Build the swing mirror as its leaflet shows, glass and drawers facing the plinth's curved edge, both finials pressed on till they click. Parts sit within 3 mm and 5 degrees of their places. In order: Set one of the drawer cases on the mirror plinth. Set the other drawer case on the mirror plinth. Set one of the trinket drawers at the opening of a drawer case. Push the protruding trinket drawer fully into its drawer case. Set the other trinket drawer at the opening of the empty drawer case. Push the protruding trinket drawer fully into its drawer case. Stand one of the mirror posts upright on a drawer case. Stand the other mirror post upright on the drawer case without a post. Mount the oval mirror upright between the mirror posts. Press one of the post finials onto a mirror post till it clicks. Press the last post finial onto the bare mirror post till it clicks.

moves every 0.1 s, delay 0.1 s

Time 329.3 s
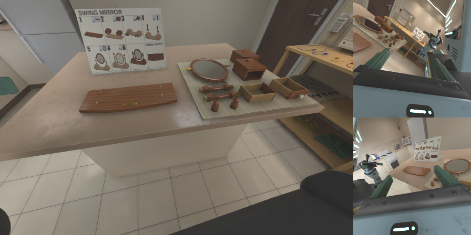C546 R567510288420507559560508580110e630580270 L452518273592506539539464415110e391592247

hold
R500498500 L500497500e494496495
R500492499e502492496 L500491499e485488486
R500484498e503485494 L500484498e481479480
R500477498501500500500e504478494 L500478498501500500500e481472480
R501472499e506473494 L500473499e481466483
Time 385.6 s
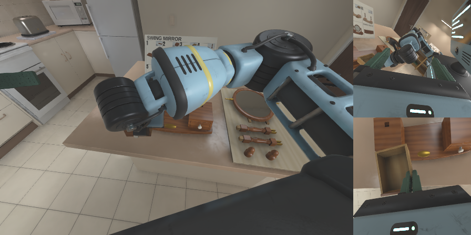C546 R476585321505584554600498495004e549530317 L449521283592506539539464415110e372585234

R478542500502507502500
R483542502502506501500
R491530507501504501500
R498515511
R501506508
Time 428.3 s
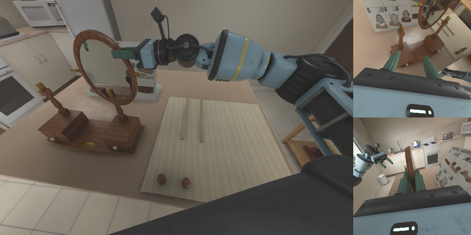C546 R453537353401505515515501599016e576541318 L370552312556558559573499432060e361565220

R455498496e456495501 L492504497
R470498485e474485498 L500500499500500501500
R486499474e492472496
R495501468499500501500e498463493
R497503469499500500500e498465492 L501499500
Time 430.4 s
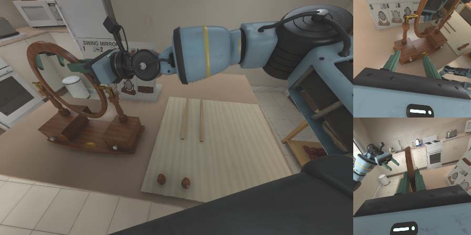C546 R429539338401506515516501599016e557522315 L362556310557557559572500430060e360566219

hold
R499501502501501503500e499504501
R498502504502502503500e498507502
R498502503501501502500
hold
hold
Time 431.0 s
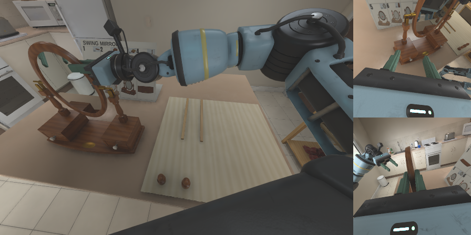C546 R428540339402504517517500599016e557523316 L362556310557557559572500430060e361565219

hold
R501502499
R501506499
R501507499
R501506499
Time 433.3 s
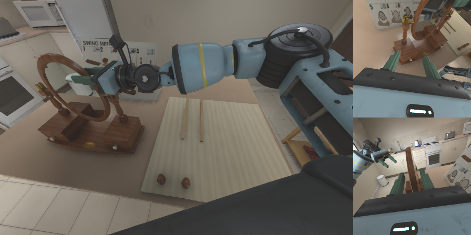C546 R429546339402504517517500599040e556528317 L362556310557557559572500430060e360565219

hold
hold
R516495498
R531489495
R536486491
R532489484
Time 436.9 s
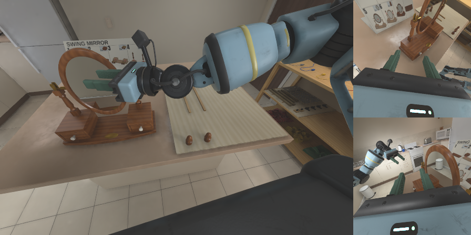C546 R447541324402503517517500599040e572514310 L362556310557557559572500430060e359565219

B491527480
B492524483
B493520485
B494517487
B495514490
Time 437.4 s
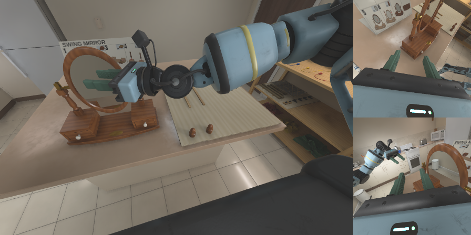C546 R447541324402503517517500599040e573514312 L362556310557557559572500430060e361565219

B496510493
B497506496
hold
hold
hold
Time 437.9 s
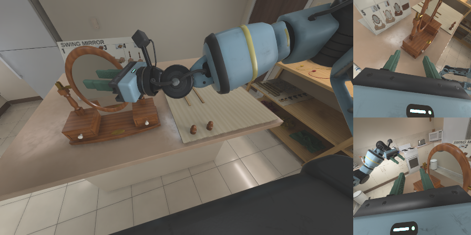C546 R447541324402503517517500599040e573514312 L362556310557557559572500430060e361565219

hold
hold
hold
hold
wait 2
R500501499499499500500
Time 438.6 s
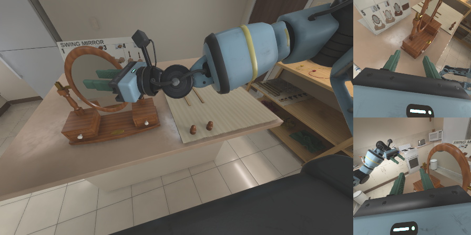C546 R447541324402503517517500599040e573514312 L362556310557557559572500430060e360565219

R502501496499498500500
R504502495498496500500
R505503493497495499500
R508504493496494499500
R511505492496493499500
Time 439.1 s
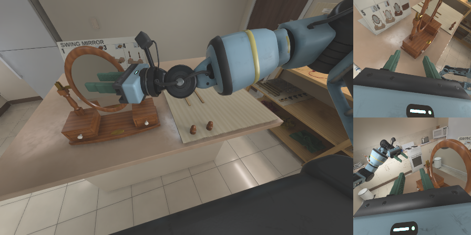C546 R448543322401505511511503599040e576518313 L362556310557557559572500430060e360565219

R515507494497493498500
R519508496497493497500
R523510499498493496500
R528513504499494496500
R533517508500496494500
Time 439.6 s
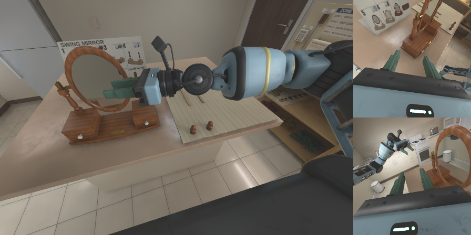C546 R459548320401511498499509600040e588534315 L362556310557557559572500430060e360565219

R538522511500498492500e531537489
R541526513501500490500e532538485
R546533517502502488500e532534481
R550534518502503486500e532527478
R553539519501504484500e531523476
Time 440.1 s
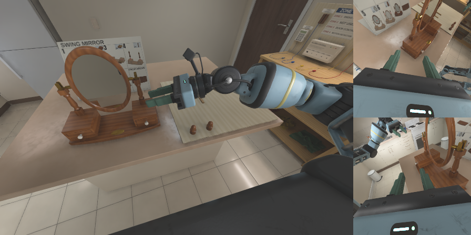C546 R482562327404529497500508600040e605554308 L362556310557557559572500430060e360565219

R555539518501505482500e529518475
R557538517501507481500e527513475
R558536515501507481500e525509475
R557533512501507481500e522506476
R554529509500507481500e519502479
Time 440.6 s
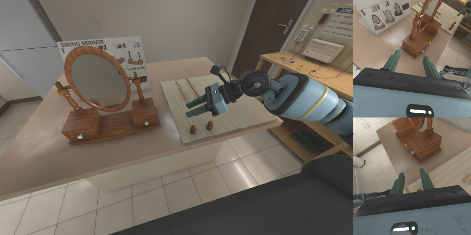C546 R514583335420559508514505599040e621563294 L362556310557557559572500430060e360566219

R549525507499507483500e515500482
R543519505500506485500e513499484
R536514504500505488500e510498487
R528510502499504490500e507498491
R518506501499502493500e504498495
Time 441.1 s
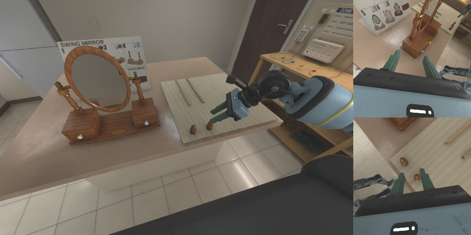C546 R538594338441579515526500597040e630563283 L362556310557557559572500430060e360565219

R508503500e501501498
Re501501499
R500500500
hold
hold
R496515503500500500508
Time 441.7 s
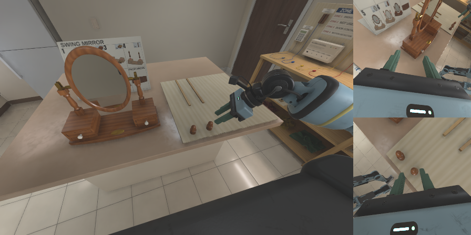C546 R541595338445582515527500596040e631563282 L362556310557557559572500430060e360565219

R492528505500500500510
R492530504
R494525503500499500500
R495521502
R495518501
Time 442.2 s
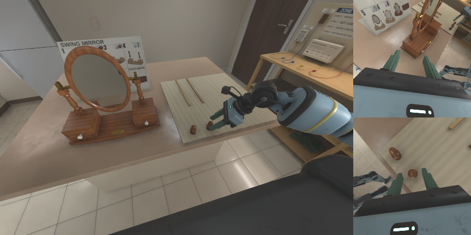C546 R538607340445582515526500597050e628568283 L362556310557557559572500430060e360565219

R497511500
hold
hold
R500500500
R500500500500500500466
hold
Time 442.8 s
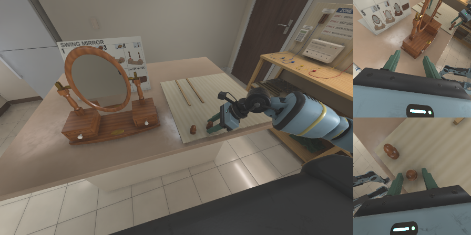C546 R537612340445582515526500597050e627570284 L362556310557557559572500430060e360565219

hold
hold
hold
hold
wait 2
R498485501
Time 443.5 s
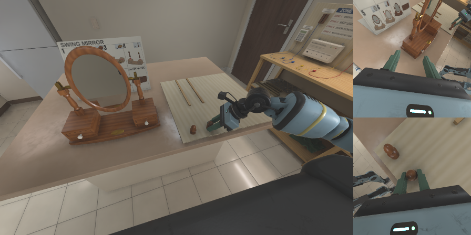C546 R537612340445582515525500597027e627570284 L362556310557557559572500430060e360565219

R494470502500501500500
R485461504
R476457507500502500500
R471456509500503500500
R469457509500503500500
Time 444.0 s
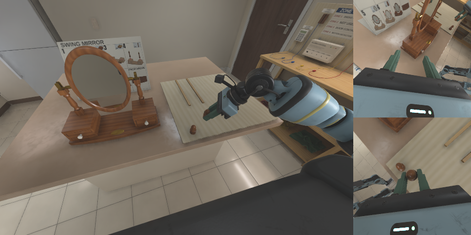C546 R529593342445582516528500596027e623569290 L362556310557557559572500430060e360565219

R469457509500503500500e468488531
R468458509501503500500
R465461510501504500500
R462464511500504500500
R461466512500504500500
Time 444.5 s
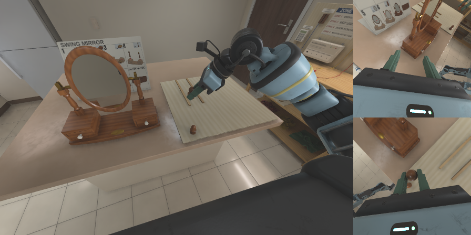C546 R511571348446582520534500594027e605563307 L362556310557557559572500430060e360565219

R459468512501504500500
R458469512501505501500
R456472513500505501500
R453479514501505500500
R451487514501505500500
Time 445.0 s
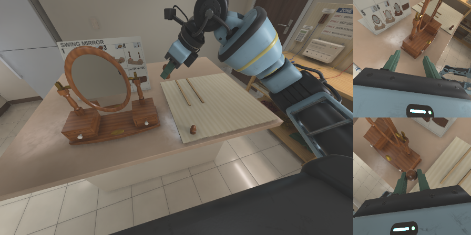C546 R491556354447582523541500591027e580552318 L362556310557557559572500430060e360565219

R452494514501504501500
R456497513501503501500
R473499508501502501500
hold
hold
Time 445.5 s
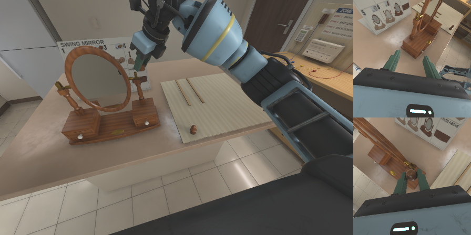C546 R468552361449582528547499588027e558545319 L362556310557557559572500430060e361565219

hold
hold
hold
R494503503
R490505506499501500500
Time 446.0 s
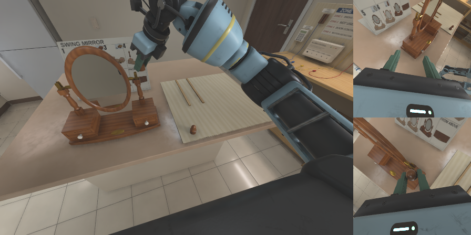C546 R468552361449581528547499588027e558545319 L362556310557557559572500430060e360565219

R487506506
R487505506
R487506506500500499500
R489505505
R493503503
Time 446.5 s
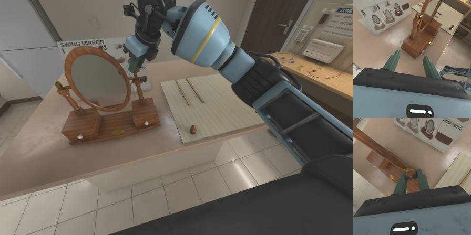C546 R461555364450582527548500588027e551545319 L362556310557557559572500430060e360565219

hold
hold
hold
hold
R500504500
R500508499500501501500
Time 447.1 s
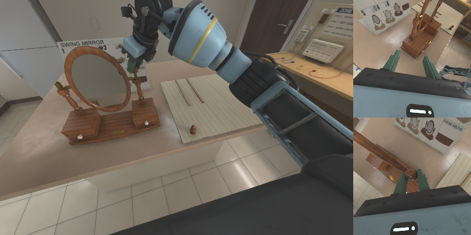C546 R460556365450582528548500588027e549544318 L362556310557557559572500430060e360565219

R501510499
R501509500
R500505500
hold
hold
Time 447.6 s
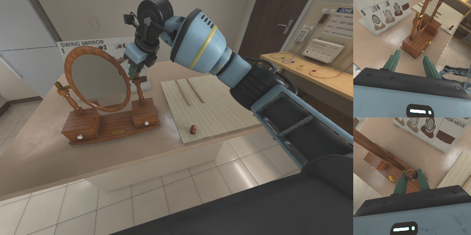C546 R460560365449582528548500587027e551547319 L362556310557557559572500430060e360565219

R500503500
R500506500
R500508500
R500510500
R500512501
R500514501
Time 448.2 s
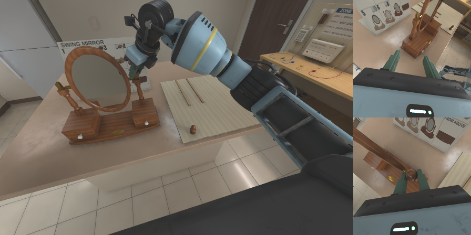C546 R460561365448581529548500587027e551549319 L362556310557557559572500430060e360566219

R499514501
hold
hold
R500509501
R500505501
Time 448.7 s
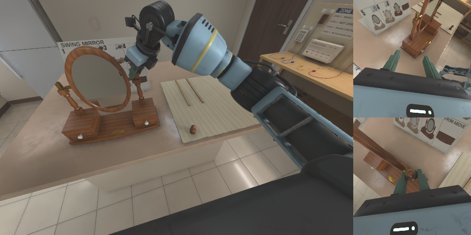C546 R460561365448580529548500587027e552549319 L362556310557557559572500430060e360566219

R499500501
R500496500
R500495499
hold
hold
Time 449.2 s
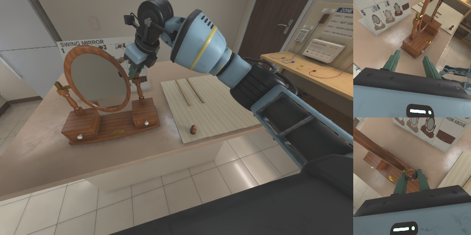C546 R460560365449582528548500587027e551547319 L362556310557557559572500430060e360565219

hold
R500502500
R500505500
hold
hold
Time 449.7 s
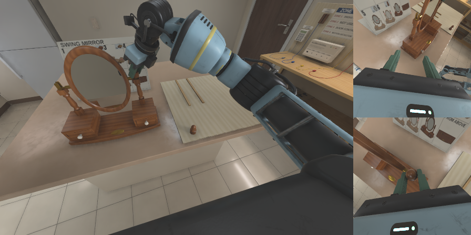C546 R460561365449581528548500587027e551548319 L362556310557557559572500430060e360565219

hold
R500502500499500499519
hold
hold
hold
